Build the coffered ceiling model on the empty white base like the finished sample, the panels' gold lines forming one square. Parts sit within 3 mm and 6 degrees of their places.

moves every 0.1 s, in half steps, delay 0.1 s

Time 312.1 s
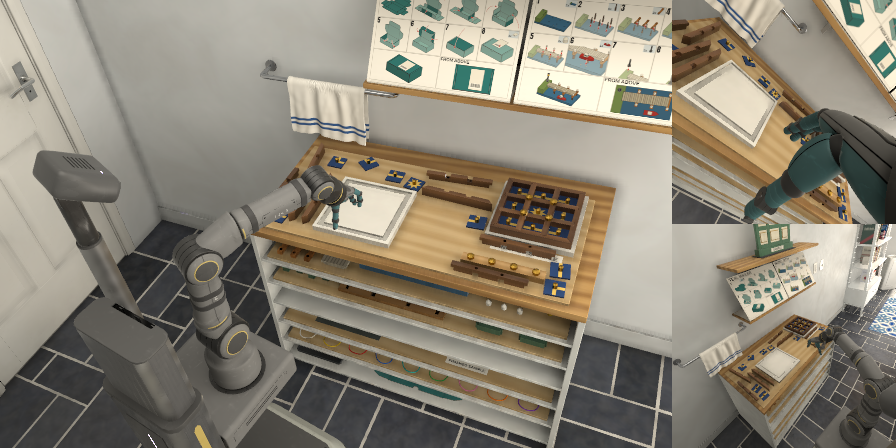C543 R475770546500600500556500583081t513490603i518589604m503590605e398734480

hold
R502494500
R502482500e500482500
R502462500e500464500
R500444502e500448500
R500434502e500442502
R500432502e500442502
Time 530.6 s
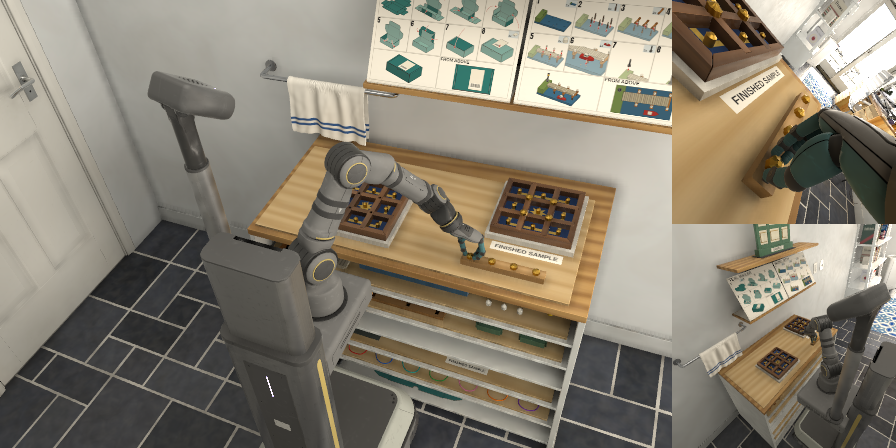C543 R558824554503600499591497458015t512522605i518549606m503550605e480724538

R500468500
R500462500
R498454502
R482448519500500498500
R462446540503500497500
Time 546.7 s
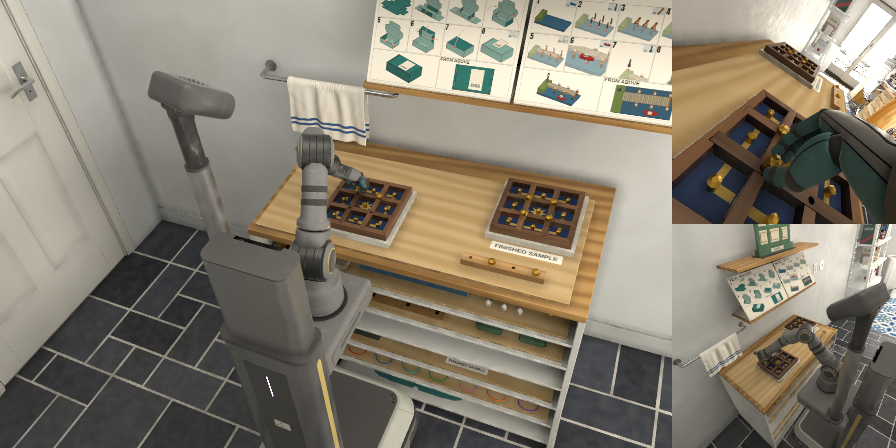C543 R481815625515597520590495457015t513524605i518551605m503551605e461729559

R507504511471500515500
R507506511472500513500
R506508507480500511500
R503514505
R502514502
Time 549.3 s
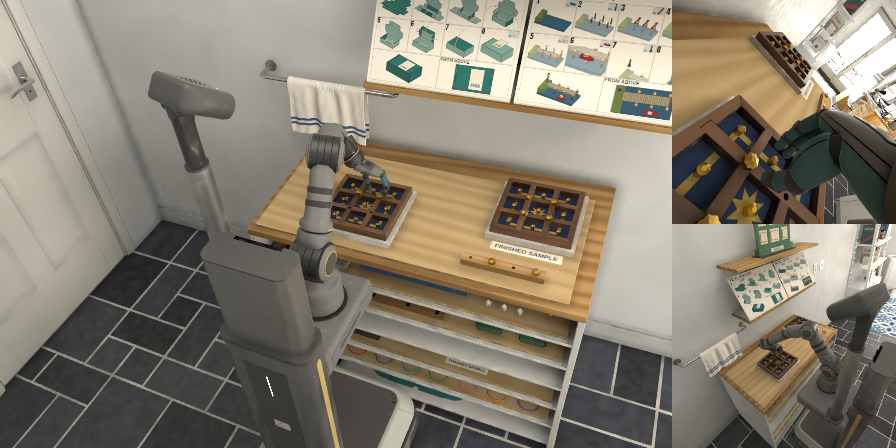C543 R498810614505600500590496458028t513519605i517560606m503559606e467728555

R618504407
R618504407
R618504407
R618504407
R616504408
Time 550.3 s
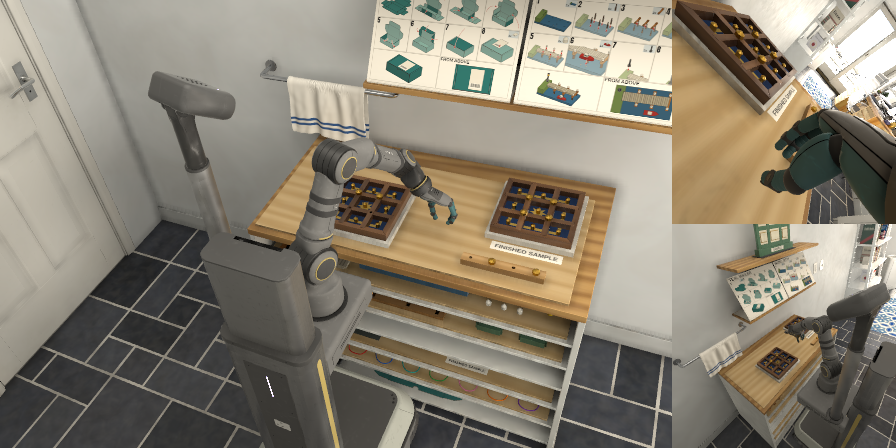C543 R543812578504600499590496458028t513519605i517560606m503559606e473721539

R618504407e546514479
R618504407e550518478
R616506408
R616504408
R616504408
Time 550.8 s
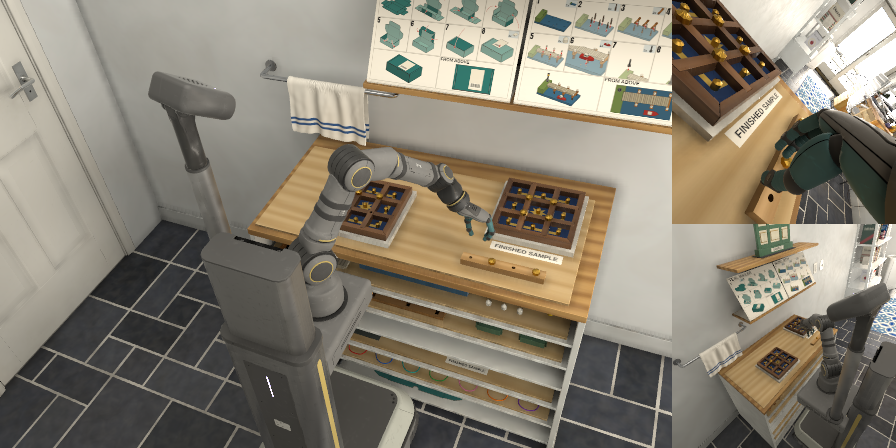C543 R566813560504600499590496458028t513519605i517560606m503559606e482724535

R617504410
R617504410
R613506412
R606506416
R587514431
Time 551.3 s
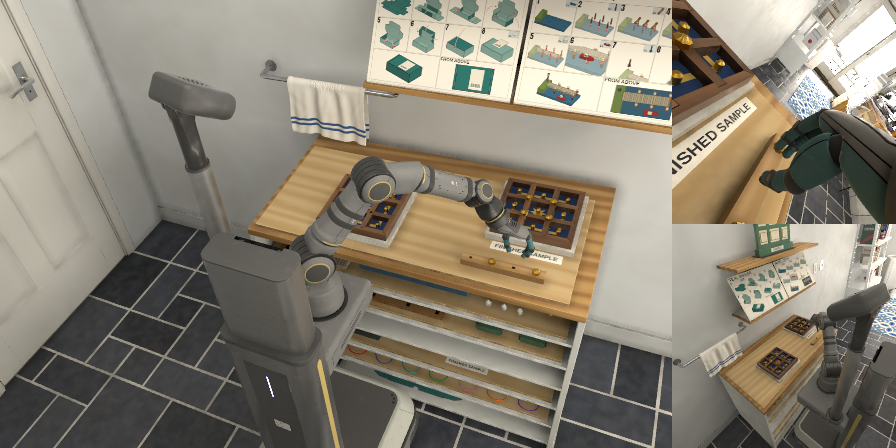C543 R588814542503600499590496458028t513519605i517560606m503559606e494731531

R564518448
R538518471
hold
hold
hold
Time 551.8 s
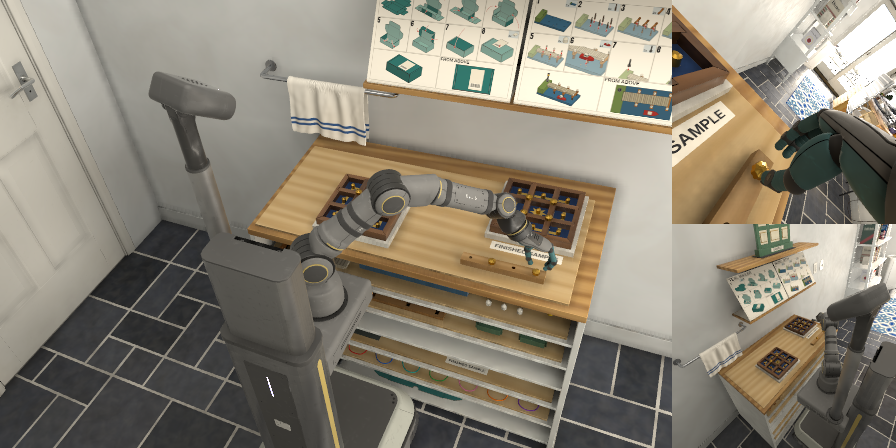C543 R599817534504600499590496458028t513519605i517560606m503559606e502739527

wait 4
R498498502
hold
hold
R497514503
R497528503
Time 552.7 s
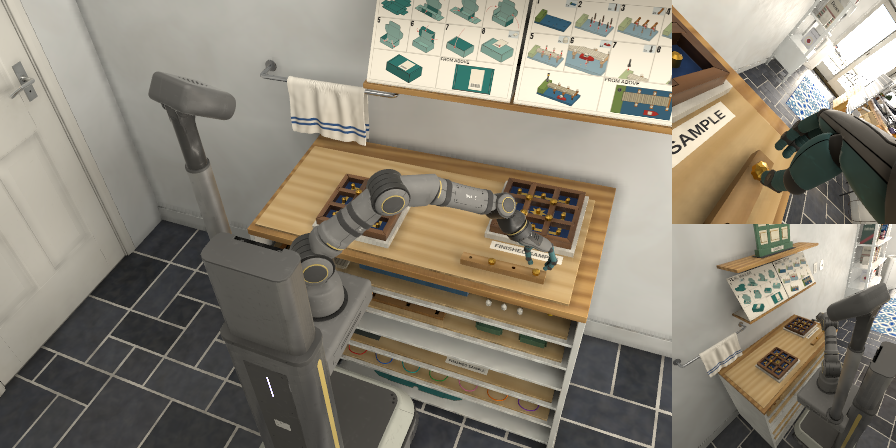C543 R599817534504600499590496457028t513519605i517560606m503559606e502739528

R497540503e513514503
R500542500
R500532500
R500518500
hold
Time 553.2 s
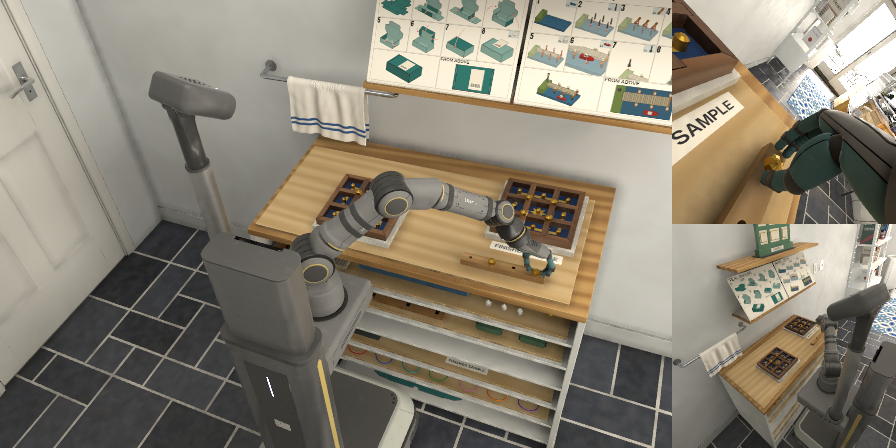C543 R598823534504600499590496458028t513519605i517560606m503559606e504741528

Rt500505500i500496500m500496500
Rt500506500i500494500m500494500
Rt500507500i500494500m500494500
Rt500508499i500493499m500494499
Rt500509499i500493499m500494499
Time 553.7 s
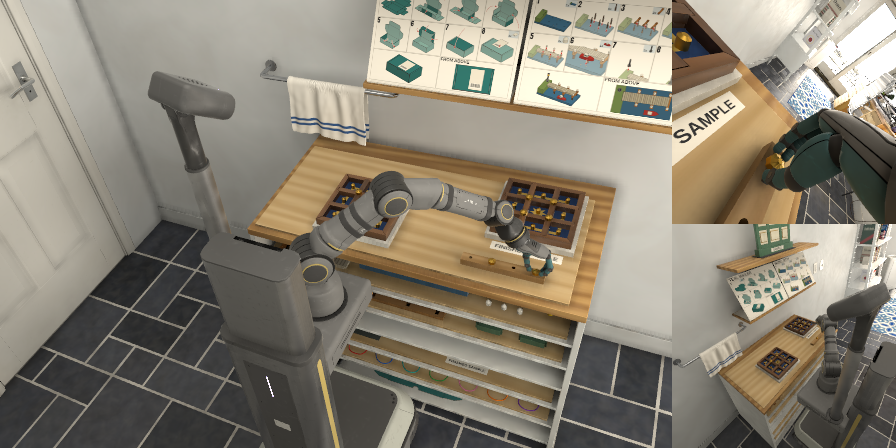C543 R598824535504600499590496458020t512522605i517554606m503554606e504741528

Rt500508499i500496500m500499500
Rt501506498i500499499m500499499
Rt501507498i500498499
Rm501498499
hold
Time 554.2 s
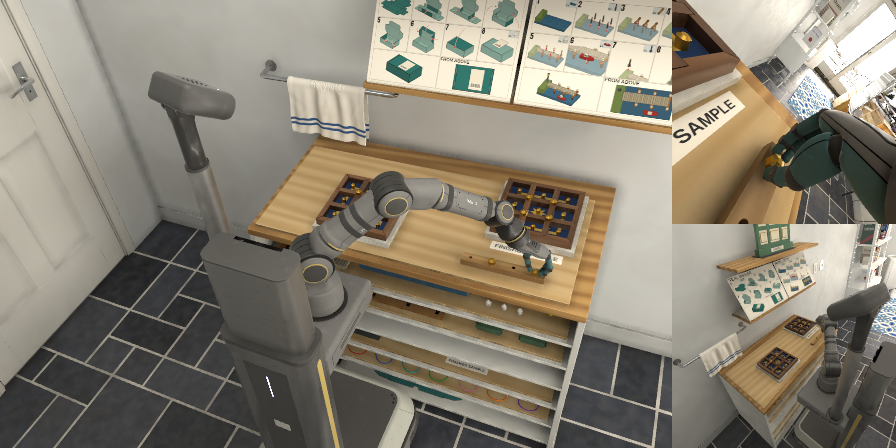C543 R598824535504600499590496458015t512524605i518552605m503552605e504741528

hold
R502494500
R502484500
R502476500
R500468500
R498460500
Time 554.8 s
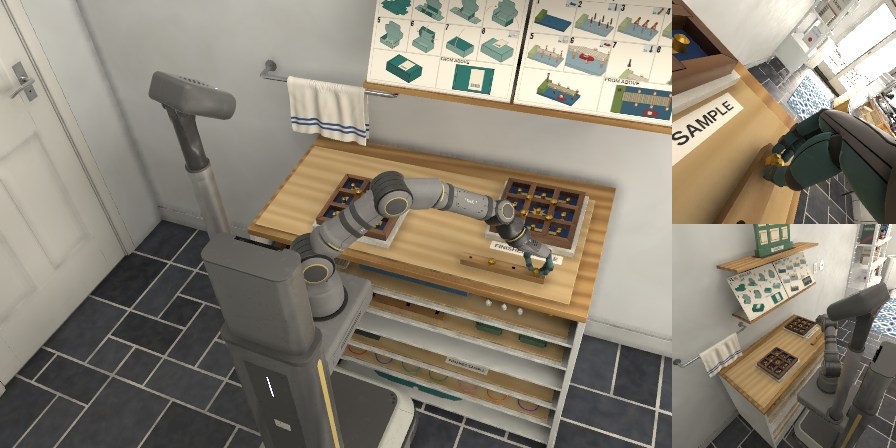C543 R598822535504600499590496457015t513525605i518552605m504552605e504740528

R493452506498500500500
R468454522498500502500
R440460541497500507500
R410474562496500509500
R391484572496500511500
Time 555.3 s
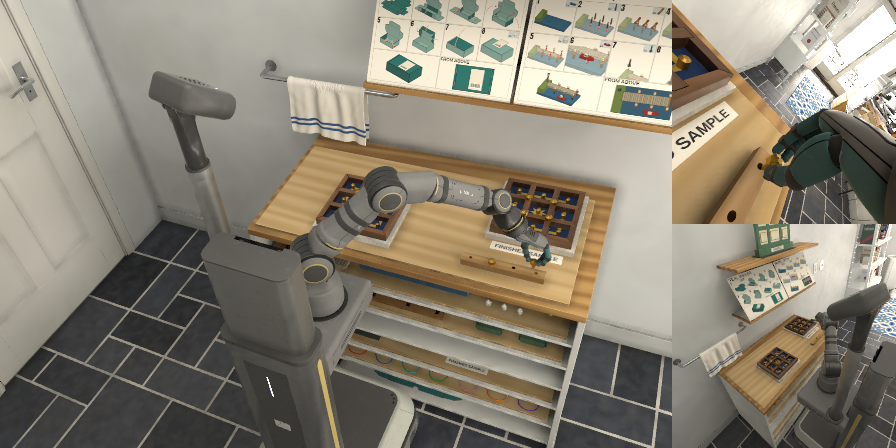C543 R595814537503600498590496458015t513525605i518552605m504552605e500736528

R383492578496500511500e441454520
R379496579496500511500e442460515
R377496582495500513500
R377496582495500513500
R375496582495500513500
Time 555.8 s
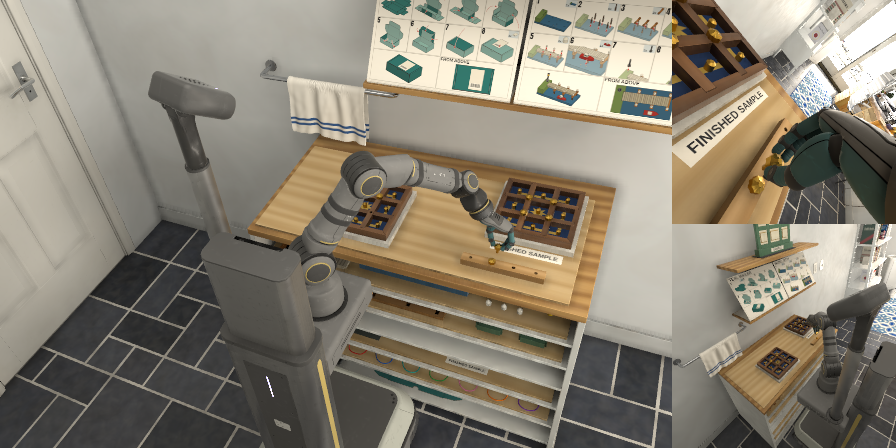C543 R573812551496600495591501458015t513525605i518552605m504552605e488727532

R377498582496502511500
R377496582496500511500
R377496582497500513500
R377496582495500513500
R377498582495500513500
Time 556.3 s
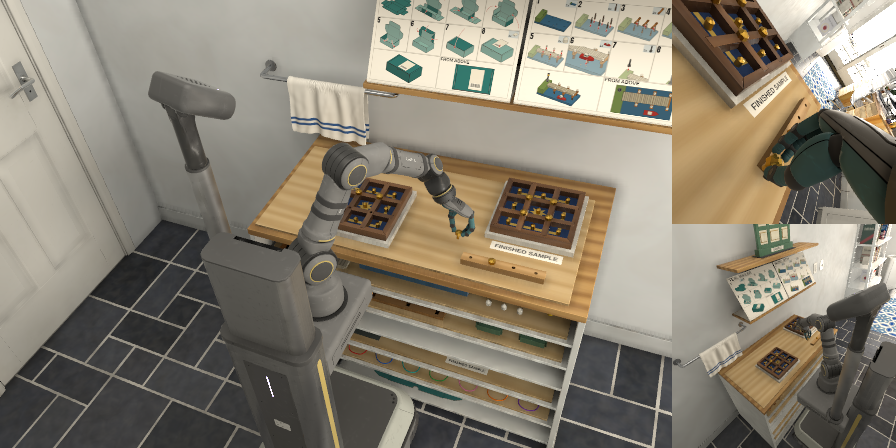C543 R549812567489599493590507457015t513525605i518552605m504552605e478722535

R377498582494500512500
R377496582497500513500
R377496582497500513500
R379496581497500513500e491506525
R379498581496500511500
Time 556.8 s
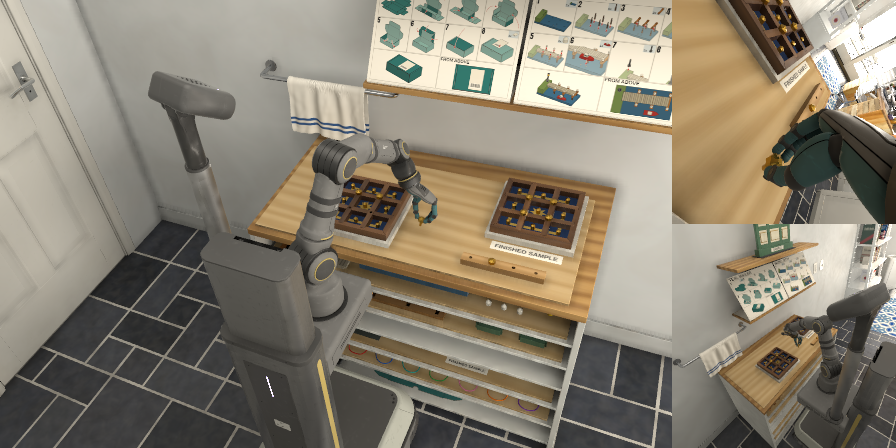C543 R524811583481598490589513457015t513525605i518552605m504552605e473721539

R379498579496500511500
R383496578495500513500
R389500573495500513500
R409508560496500511500
R432516544
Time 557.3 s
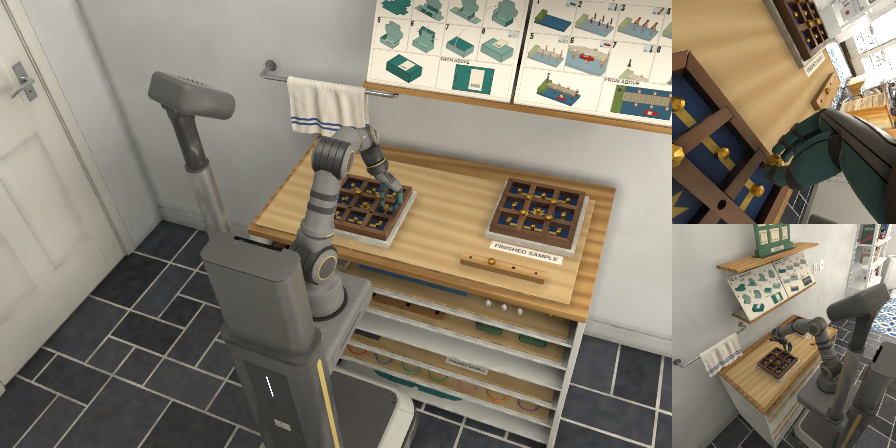C543 R501810598474596487588519457015t513525605i518552605m504552605e472724546

R461516525
hold
R495504503
hold
hold
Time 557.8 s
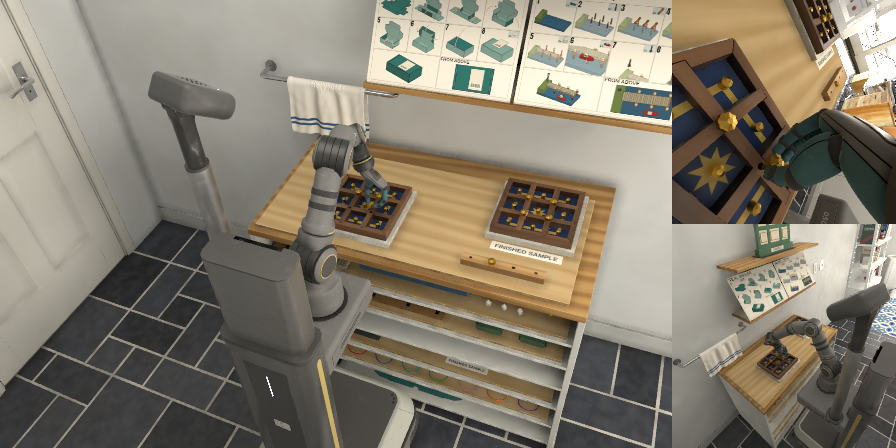C543 R492813604471595486588521456015t513525605i518552605m504552605e471726550

hold
hold
hold
R502498500
R504498499
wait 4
R502504498502500500500
R502506498
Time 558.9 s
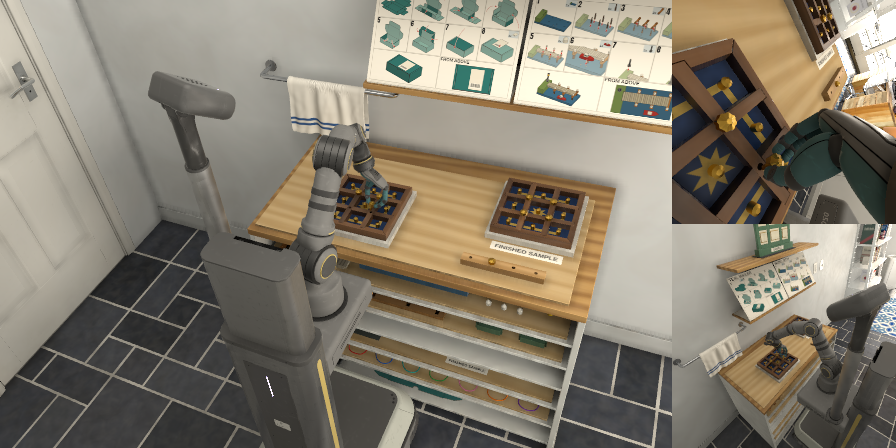C543 R492813604471595487588521457015t513525605i518552605m504552605e471726550

R502508498504500499500
R502506498
R502506500
R502506500
hold
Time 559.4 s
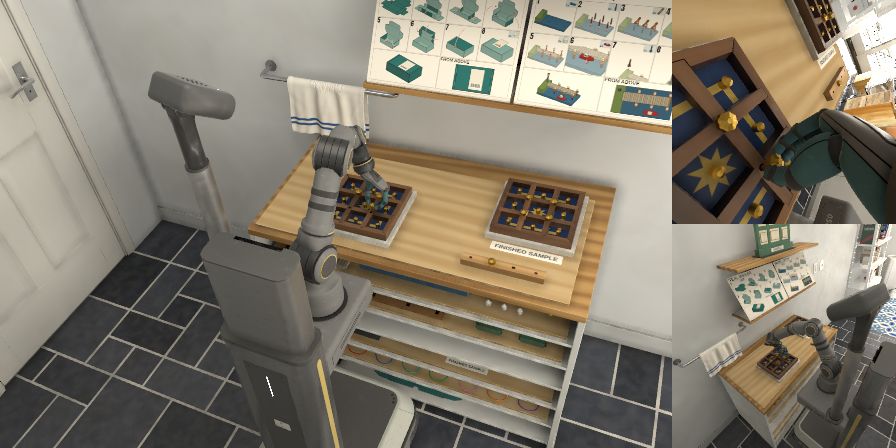C543 R492814604471595488588521457015t513525605i518552605m504552605e471726550

R502502500
R504500501
R504500501500500498500
R500500500502500491500
R495500497506500482500
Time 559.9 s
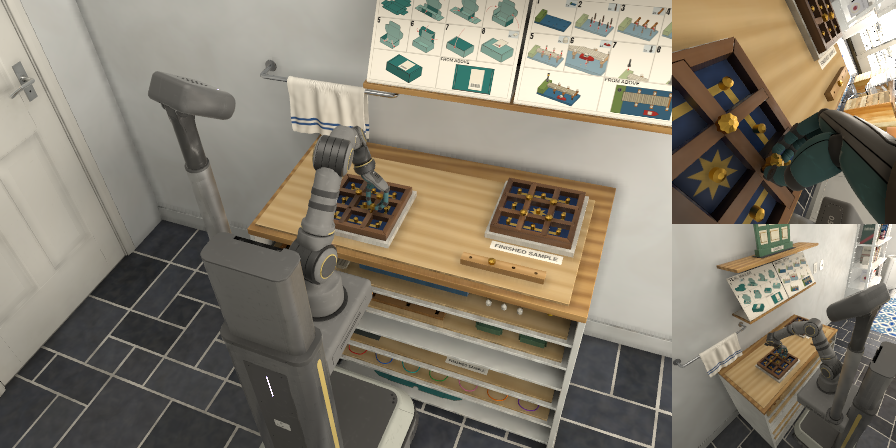C543 R493815604472595488588521457015t513525605i518552605m504552605e471726550

R491500496509500475500
R489500496512500471500
R489502496512500471500
R487502495511500469500
R488504494512500471500
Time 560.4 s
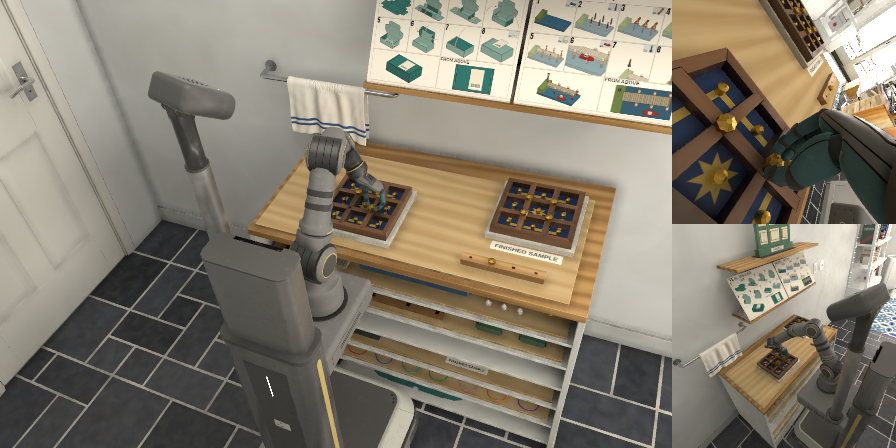C543 R491815603488599494590508458015t513525605i518552605m504552605e467724549

R488504494510500471500
R493510495508500480500
R496514499
R498516500
R500514500
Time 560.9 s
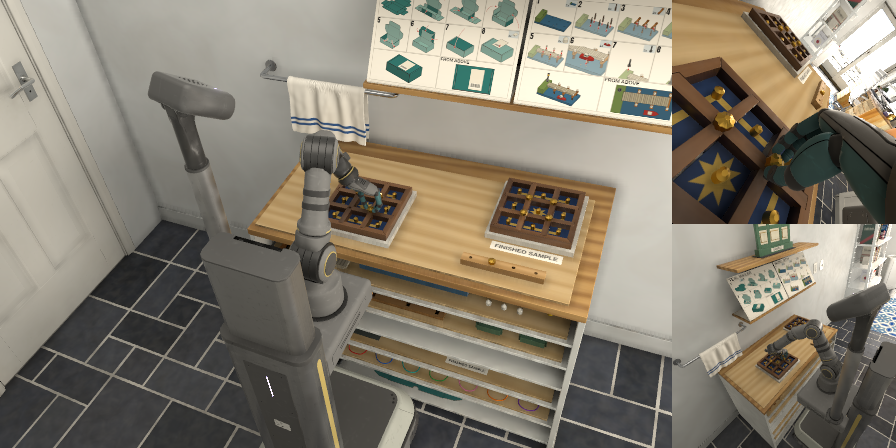C543 R490816603503600500591497458015t513525605i518552605m504552605e464723549

R500510500
hold
R502502500
hold
hold
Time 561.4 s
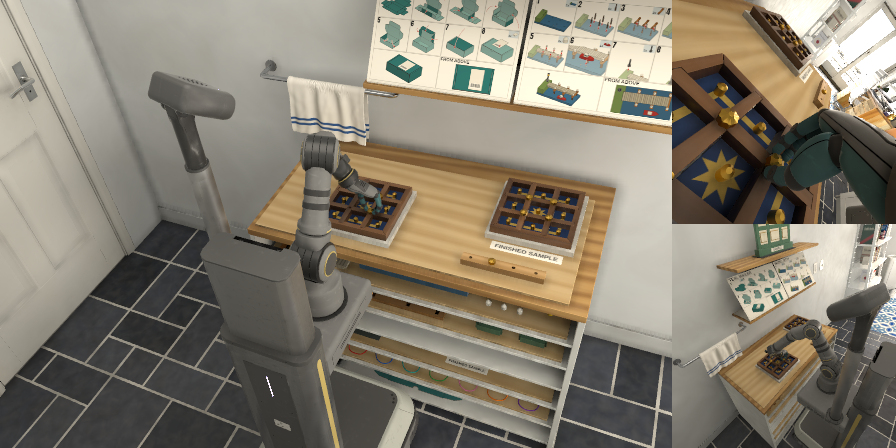C543 R490819603503600500591497458015t513525605i518552605m504552605e464724550

Rt500502500i500498500m500499500
R500498500t500501500i500500501m500499500
Rt500499500i500501500m500501500
Rt500498500i500502500m500502500
Ri500503499m500503499
R502496500t500497500i500503500m500503500
R502480500t500496500i500505500m500505500
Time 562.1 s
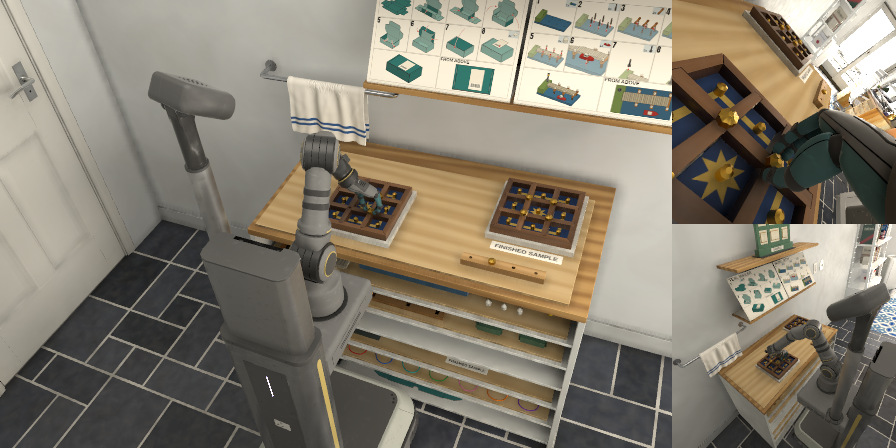C543 R490818603503600500591497458020t512522605i518555606m504555605e464724550

R505462497t500497499i500504500
R523452484
R546454469
R577468450i500501500
R598486434
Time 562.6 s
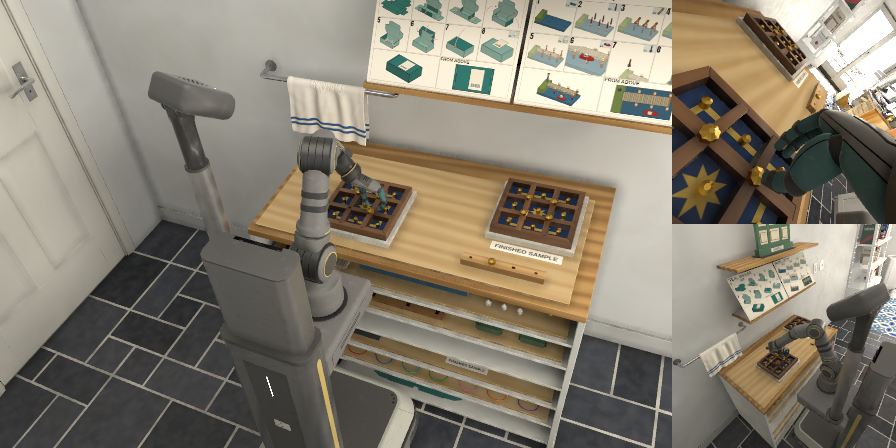C543 R494812600503600500591497458028t512519604i518559606m504559605e463721545

R612498423500502498500
R617506420
R619506419
R621508419498500500500
R620508417
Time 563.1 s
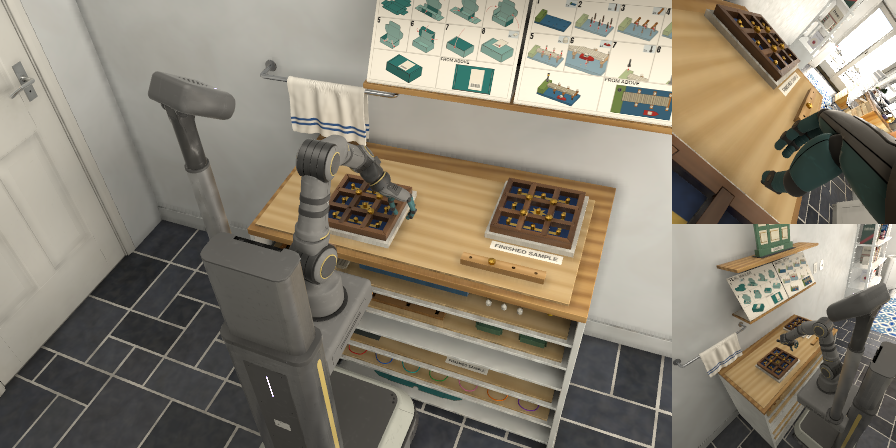C543 R515811586504600500590496457028t512519604i518560606m504559605e464718537

R620508417
R619508417
R619506417e538506487
R619506417500500498500
R620506417
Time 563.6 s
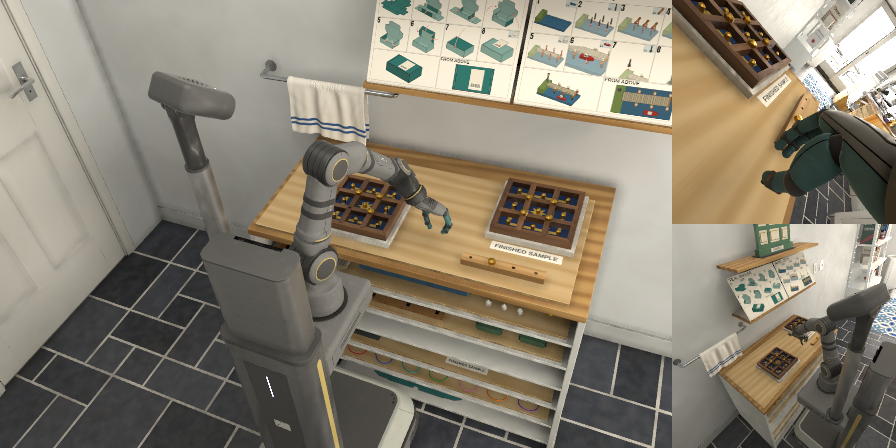C543 R538813570503600499590497457028t512519604i518560606m504559605e468719534

R620508417
R619508419
R616508422
R606508426500502498500
R587514441
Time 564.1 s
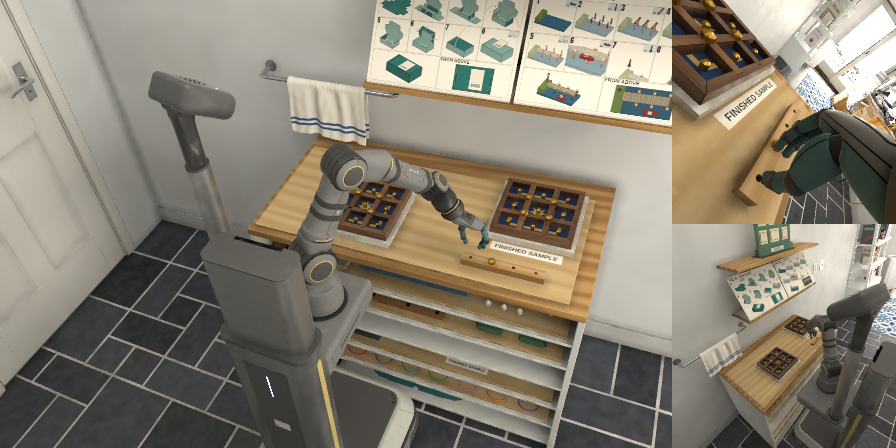C543 R561814554503600499590497457028t512519604i518560606m504559605e478722533

R564520457
R537518475
R520512487
hold
hold
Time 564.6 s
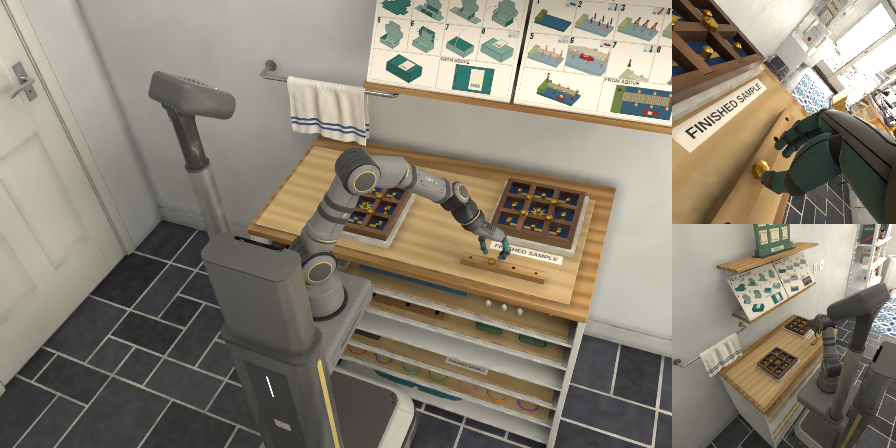C543 R571817547504600499590496457028t512519604i518560606m504559605e486725533

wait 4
R498500500
hold
hold
hold
R500512502498498500500
R499526504
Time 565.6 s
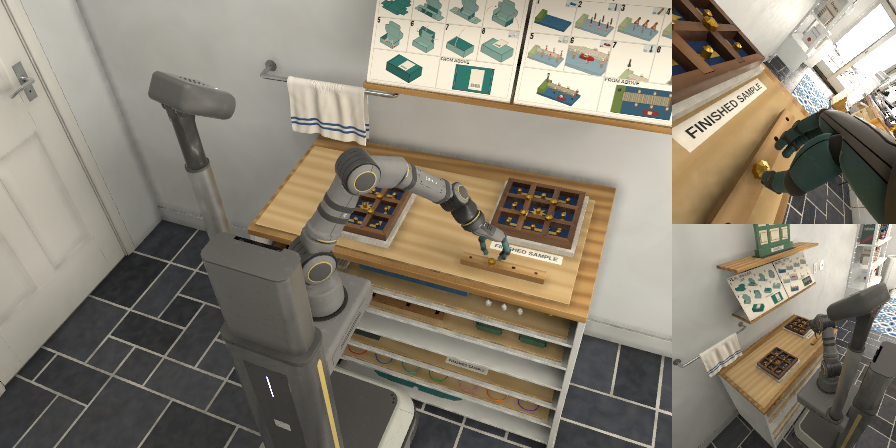C543 R572818547504600499590496457028t512519604i518560606m504559605e486726533

R499536504
R500538502
R500528500
hold
hold
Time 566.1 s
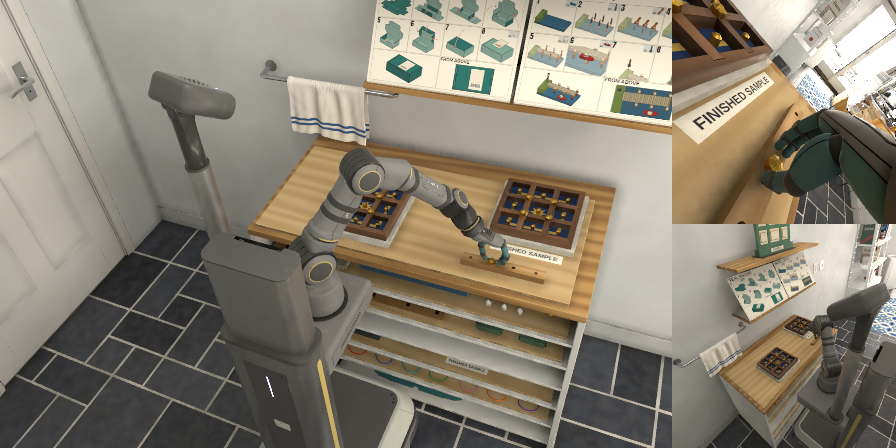C543 R571824547504600498590496458028t512519604i518560606m504559605e488728535

R500502500t500502501i500496500m500497500
Rt500504501i500494500m500495500
Rt500504500i500494500m500495500
Rt500506500i500494500m500494500
Rt500507500i500494500m500494500
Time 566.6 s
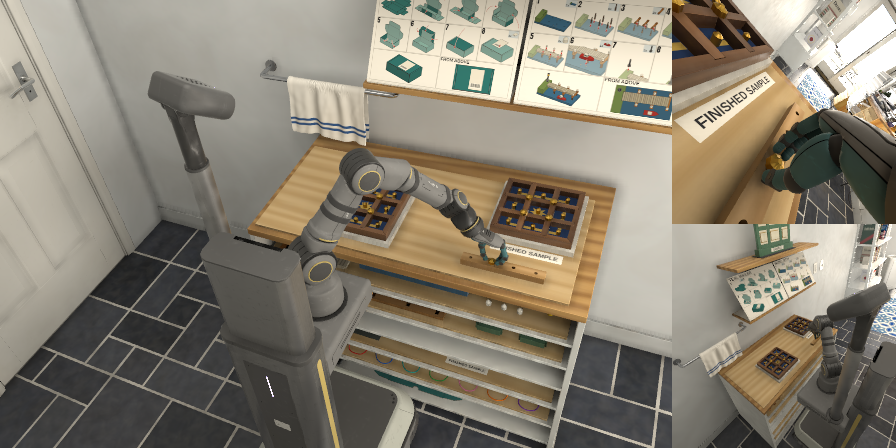C543 R571824547504600498590496458022t512521605i518555606m504555606e488728535

Ri500494500m500494500
Rt500509499i500498499m500500499
Rt500507499i500497499m500498499
Rt501509497i499495498m500496498
Rt501509498m500496499
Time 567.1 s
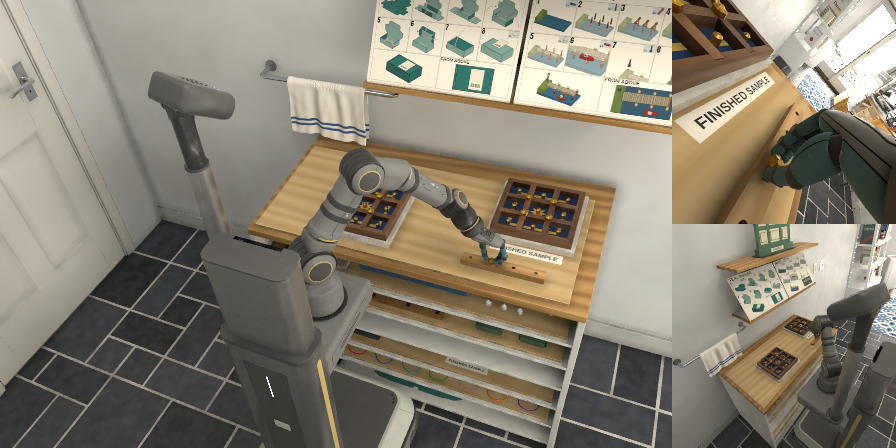C543 R571824547504600498590496458015t512523606i518550606m504552606e488728535

hold
Ri500495499
hold
hold
hold
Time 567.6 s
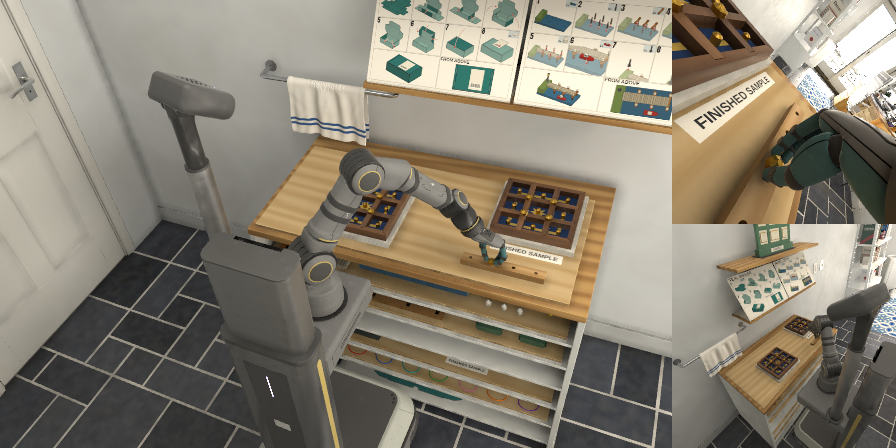C543 R571824547504600498590496458014t512523605i518550606m503551606e488728535

R502494500
R500486500
R500476500
R498468500
R495462505
R486460511
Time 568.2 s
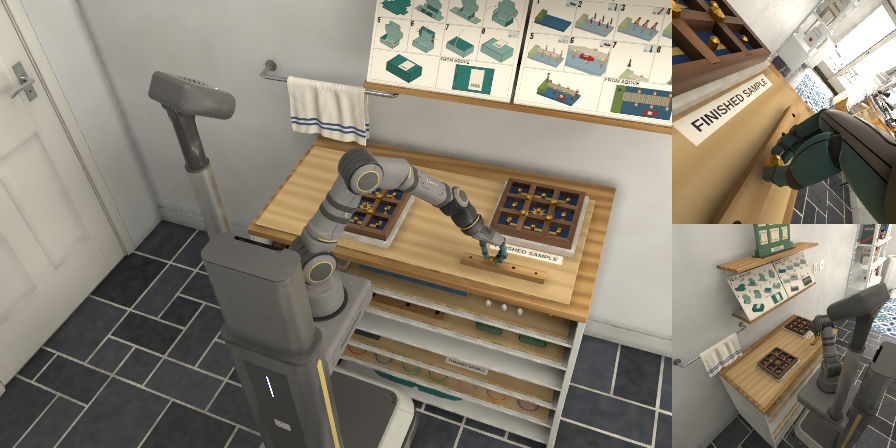C543 R571821547504600498590496457014t512524605i518550606m503551606e487727534

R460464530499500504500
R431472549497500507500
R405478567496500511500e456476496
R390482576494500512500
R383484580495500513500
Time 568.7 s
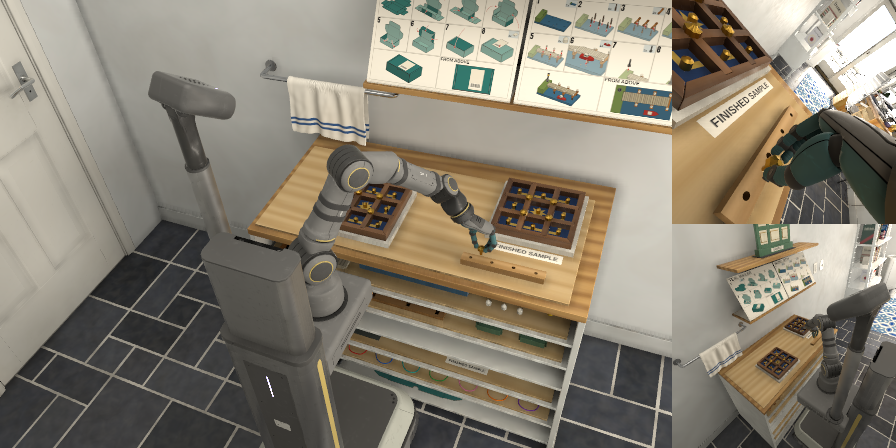C543 R565815552502600497591497458014t512524605i518550606m503551606e481723533

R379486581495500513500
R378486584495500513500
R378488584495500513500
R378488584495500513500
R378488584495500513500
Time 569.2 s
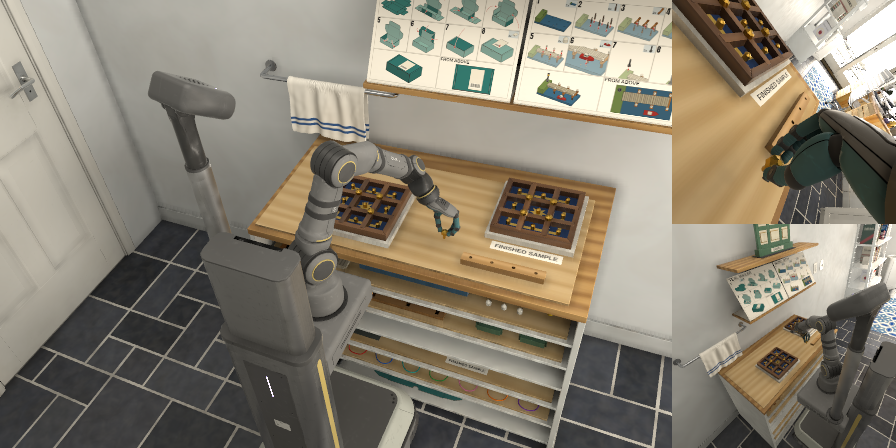C543 R539812569494600494591503458013t513525605i518549606m503551606e472720534

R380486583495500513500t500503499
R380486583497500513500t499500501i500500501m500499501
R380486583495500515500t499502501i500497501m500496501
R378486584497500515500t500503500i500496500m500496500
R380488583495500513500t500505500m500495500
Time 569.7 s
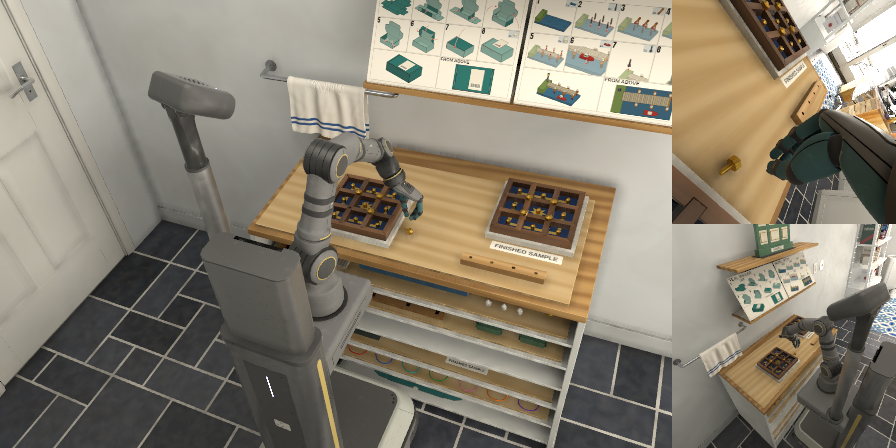C543 R515809585485599491590510457002t513532605i518545606m504547606e468719538

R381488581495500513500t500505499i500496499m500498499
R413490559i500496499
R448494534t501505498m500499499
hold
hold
